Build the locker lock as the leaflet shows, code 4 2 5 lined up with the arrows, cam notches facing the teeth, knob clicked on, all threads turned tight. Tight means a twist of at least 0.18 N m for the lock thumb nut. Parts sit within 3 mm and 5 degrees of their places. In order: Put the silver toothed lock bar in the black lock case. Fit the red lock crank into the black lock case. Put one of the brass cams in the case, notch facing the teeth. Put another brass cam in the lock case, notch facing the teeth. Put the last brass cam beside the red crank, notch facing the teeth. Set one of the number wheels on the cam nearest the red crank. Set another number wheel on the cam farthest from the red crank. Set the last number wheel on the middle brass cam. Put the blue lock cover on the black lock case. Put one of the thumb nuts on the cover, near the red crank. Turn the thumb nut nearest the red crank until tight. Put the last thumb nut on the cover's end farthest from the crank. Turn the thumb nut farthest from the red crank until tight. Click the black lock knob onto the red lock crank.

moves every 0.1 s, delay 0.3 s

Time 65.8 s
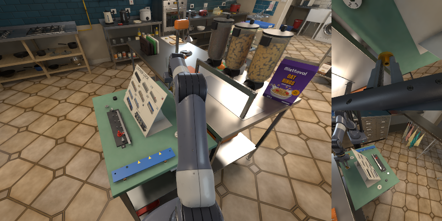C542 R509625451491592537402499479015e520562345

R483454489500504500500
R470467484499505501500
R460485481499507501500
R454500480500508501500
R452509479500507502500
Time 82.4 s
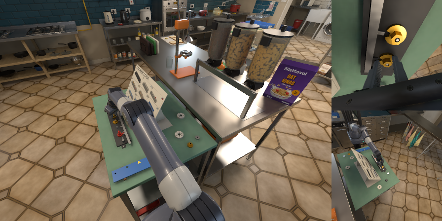C542 R412669426467592521447500415025e477590347

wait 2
R501490499
R501480499
R504468497500501500500
R510463492499502500517
R523470482498504500500
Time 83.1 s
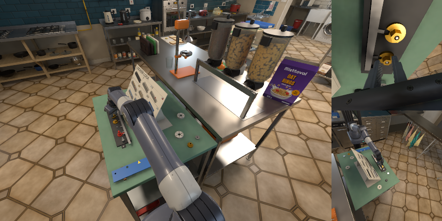C542 R412666426467592521447500415023e477590347

R535483471497506499500
R540490467497507499500
R541491467498507499500
R542492465497508499500
R541493466497508498500
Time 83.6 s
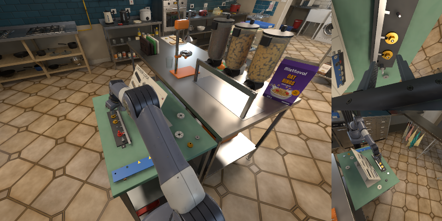C542 R423653417469593521441498419040e483571340

R541493466497507498500
R542492465497507499500
R542492466497508499500
R542493467498508499500
R543494469498507498500
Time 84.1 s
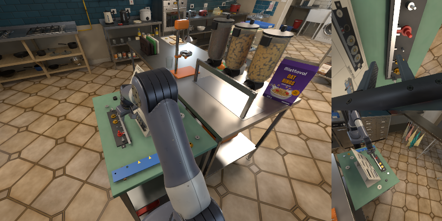C542 R445649399474594521430496429040e495550326

R546496471497507498500
R546499474497507498500
R549500476498507497500
R548501478499506497500
R549502479498507497500
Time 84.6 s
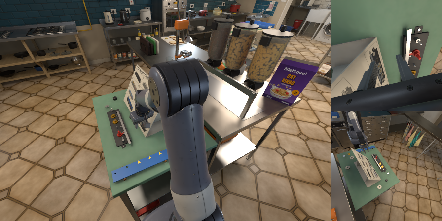C542 R469646382479596520420495440040e508538312

R550502481498508497500
R551503483498508498500
R551505488498508498500
R553507493498509498500
R554508496499509497500
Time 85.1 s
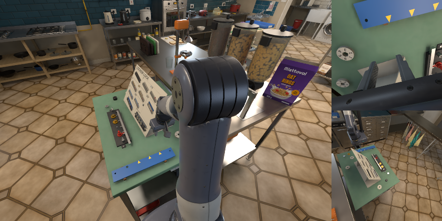C542 R496647370486597520413497451040e518533301

R554508499499509497500
R550508500499509498500
R546507500499509498500
R533505500499506499500
R522504500500504499500
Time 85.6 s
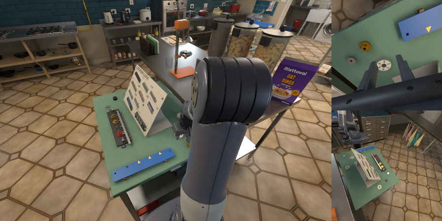C542 R525651367492598519406499467040e525532299

R510502500500502499500
R503500500
hold
hold
hold
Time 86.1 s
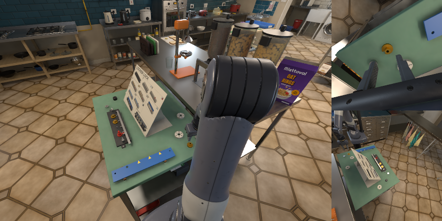C542 R537653367495598519403500475040e529533302

hold
R499500500
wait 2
R500500500
hold
R500501500
R499507502
R498515504
R497523506500499500500
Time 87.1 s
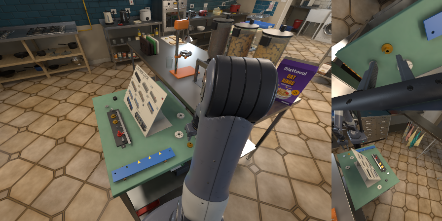C542 R537653367495598519403500475040e529533302

R497528507
R498526506500499500500
R499520503
R500516501
R500512499
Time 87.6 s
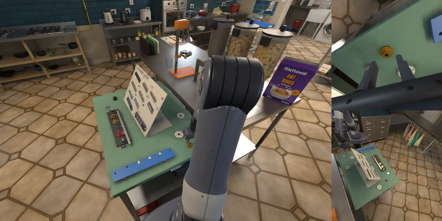C542 R536663370495598519403500474040e531537312

R500507499
hold
hold
hold
R500499499500500500460
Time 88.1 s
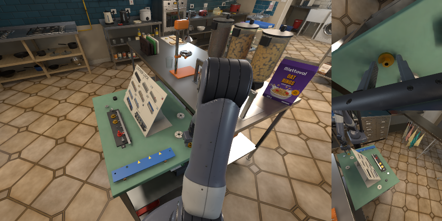C542 R536671371495598519404500473040e532541319

hold
hold
hold
hold
hold
R501495500
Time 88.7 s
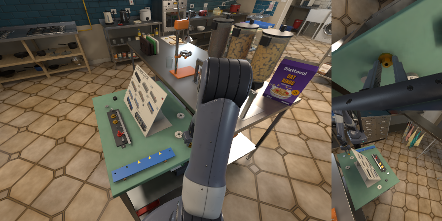C542 R535671371495598519404500473021e532541319

R500487500
R500476500
R499463500
R489462500500502500500
R470473501500505500500
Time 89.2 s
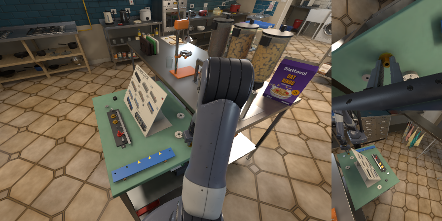C542 R536669371495598519404500473016e531539317

R455485502499506501500
R449494502499507501500
R447498503500507501500
R447500504500508502500
R447500506500509502500
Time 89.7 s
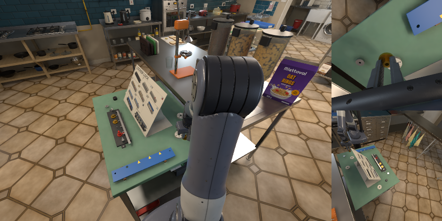C542 R524654371496598518402500479016e525534304

R449501508500509502500
R448501509500508502500
R448500510500508501500
R449500511500508501500
R449501514500506501500
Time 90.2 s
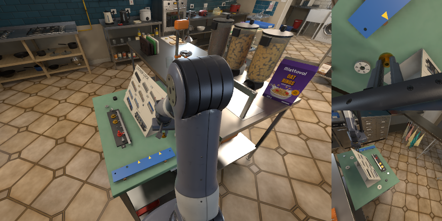C542 R496653374498598519400499495016e515535307

R452501517500503501500
R454502519
R453502521500500500500
R453501522500499499500
R455501522
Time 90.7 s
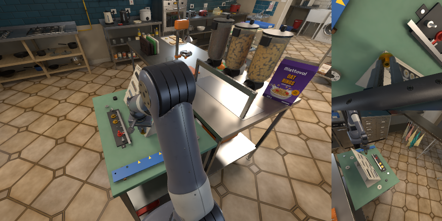C542 R468654381499598519400498507016e501541315

R455501522501498500500
R457501521
R458501520501499500500
R466501516
R478500511500499500500
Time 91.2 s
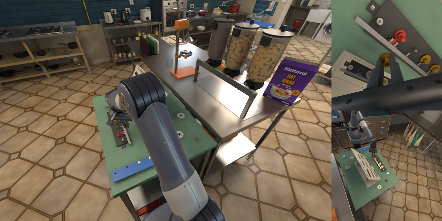C542 R442655393500598519400499505016e486554325

R489499506
hold
hold
hold
hold
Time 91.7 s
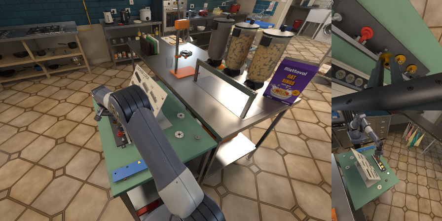C542 R425655401501598519400500504016e477566331

hold
hold
R502498499
hold
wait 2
R501506499
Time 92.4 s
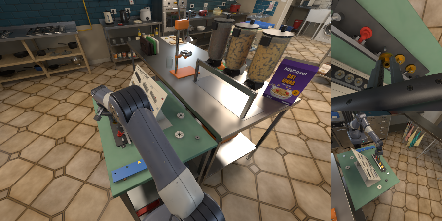C542 R425655401501598519400500504016e477566331

R502514499501501500500
R501518500
R501518499
R501515499
R501510499
R501508499
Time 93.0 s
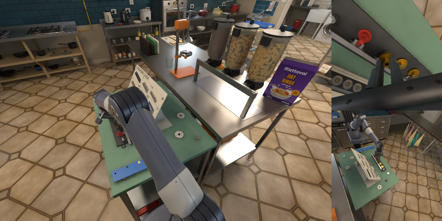C542 R426661401501598520400500505016e476568332

R502508500
R501507500
R501506500
hold
hold
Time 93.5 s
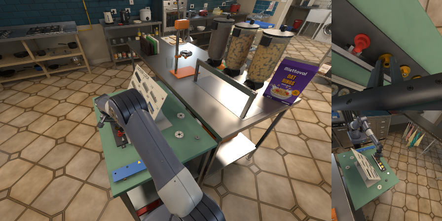C542 R426667401501598520400500505016e475570333

R502501500500500500510
R502501500500500500508
hold
R501499499
hold
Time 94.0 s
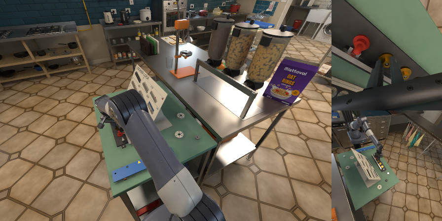C542 R426669401501598519400500505021e474571334

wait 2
R500490499
R501480499
R505469497
R511463494500501500540
R524471484501501500540
R537484475501501501540
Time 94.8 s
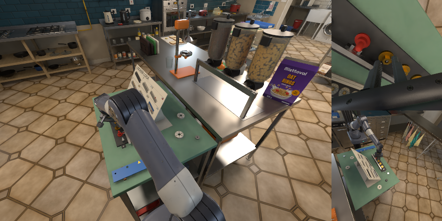C542 R426667401501598520400500505024e475569333

R544491470501501501538
R545492470502501500500
R544493469502501500500
R544494471501501500500
R546494475501502500500
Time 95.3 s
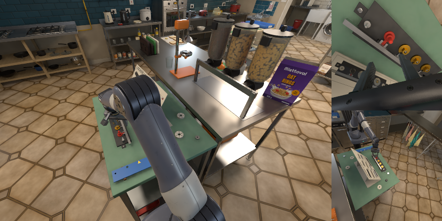C542 R438654393500598521400499506051e486552323

R549494481
R551494490501501500500
R553495499501501500500
R553495505501501500500
R552496509501501500500
